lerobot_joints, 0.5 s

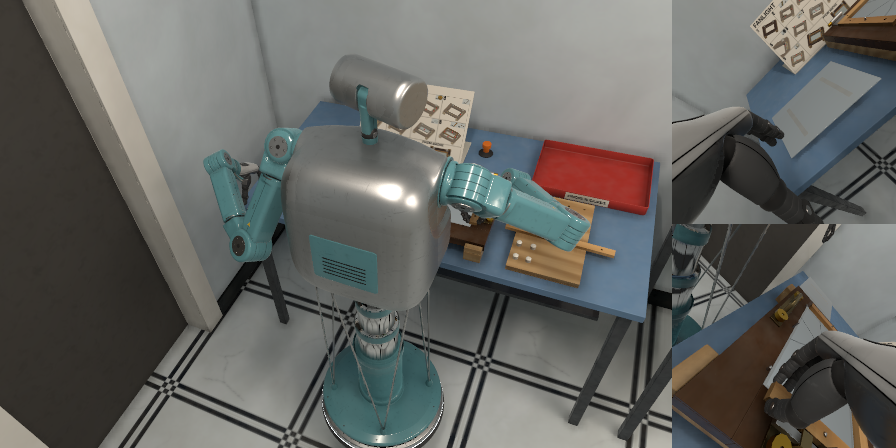R joints 33 52 -57 100 86 -54 -64, 365 -199 88, 5 0 -100, -1 100 0, 18, tips 15 30 124, 21 63 125, 4 64 125. L joints -33 9 71 130 66 -89 -38, 151 490 196, 0 0 -100, -100 0 0, 96, tips 15 12 123, 21 -106 124, 4 -106 125. Torso joints 426. Base. Camera -904 -436 1401, 60 36 -72, 42 -90 -9
{"right_j1.pos": 33.0, "right_j2.pos": 52.2, "right_j3.pos": -57.3, "right_j4.pos": 100.2, "right_j5.pos": 85.9, "right_j6.pos": -54.4, "right_j7.pos": -63.6, "right_grip.pos": 19, "right_thumb_x.pos": 14.7, "right_thumb_y.pos": 30.2, "right_thumb_z.pos": 124.1, "right_index_x.pos": 20.6, "right_index_y.pos": 63.2, "right_index_z.pos": 125.2, "right_middle_x.pos": 3.7, "right_middle_y.pos": 63.8, "right_middle_z.pos": 125.2, "left_j1.pos": -32.7, "left_j2.pos": 8.7, "left_j3.pos": 70.9, "left_j4.pos": 130.1, "left_j5.pos": 66.5, "left_j6.pos": -89.1, "left_j7.pos": -38.1, "left_grip.pos": 100, "left_thumb_x.pos": 15.2, "left_thumb_y.pos": 12.0, "left_thumb_z.pos": 123.1, "left_index_x.pos": 21.2, "left_index_y.pos": -105.7, "left_index_z.pos": 124.2, "left_middle_x.pos": 4.1, "left_middle_y.pos": -106.2, "left_middle_z.pos": 125.3, "t1.pos": 425.6, "forward.pos": 0.0, "left.pos": 0.0, "turn_left.pos": 0.0}

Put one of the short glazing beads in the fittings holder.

{"right_j1.pos": 35.0, "right_j2.pos": 56.3, "right_j3.pos": -55.2, "right_j4.pos": 107.9, "right_j5.pos": 85.9, "right_j6.pos": -56.5, "right_j7.pos": -57.6, "right_grip.pos": 3, "right_thumb_x.pos": 17.9, "right_thumb_y.pos": 54.8, "right_thumb_z.pos": 114.8, "right_index_x.pos": 20.1, "right_index_y.pos": 47.1, "right_index_z.pos": 119.3, "right_middle_x.pos": 4.1, "right_middle_y.pos": 55.6, "right_middle_z.pos": 121.8, "left_j1.pos": -32.7, "left_j2.pos": 8.7, "left_j3.pos": 70.9, "left_j4.pos": 130.1, "left_j5.pos": 66.5, "left_j6.pos": -89.0, "left_j7.pos": -38.1, "left_grip.pos": 100, "left_thumb_x.pos": 15.2, "left_thumb_y.pos": 12.0, "left_thumb_z.pos": 123.1, "left_index_x.pos": 21.2, "left_index_y.pos": -105.7, "left_index_z.pos": 124.2, "left_middle_x.pos": 4.1, "left_middle_y.pos": -106.2, "left_middle_z.pos": 125.3, "t1.pos": 425.6, "forward.pos": 0.0, "left.pos": 0.0, "turn_left.pos": 0.0}
